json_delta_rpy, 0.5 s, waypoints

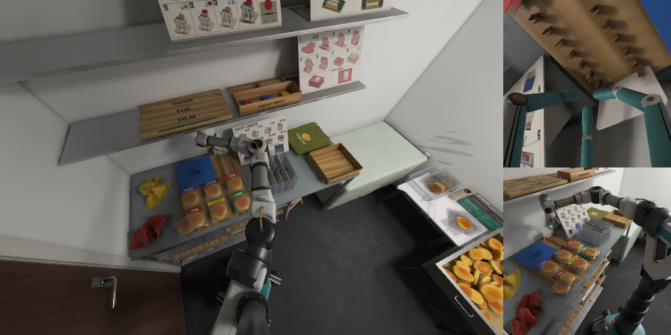R 480 -739 134, -15 -32 -93, 88 -47 2, 20, tips 0 -17 199, 14 8 199, -14 9 200. Base. Head -68 56. Camera 7 -79 1097, 20 -51 -84, -93 -37 0

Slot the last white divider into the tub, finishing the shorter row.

{"arm": {"position": {"x": 70.1, "y": -41.3, "z": 7.2}, "rotation": {"roll": -3.0, "pitch": -6.8, "yaw": -17.4}, "thumb": {"thumb_x": 0.0, "thumb_y": -0.1, "thumb_z": 0.0}, "index": {"index_x": 0.1, "index_y": 0.0, "index_z": -0.1}, "middle": {"middle_x": 0.0, "middle_y": 0.3, "middle_z": 0.0}}, "base": {"forward": 0.0, "left": -0.1, "turn_left": 0.0}, "head": {"pan": 0.1, "tilt": 0.0}}
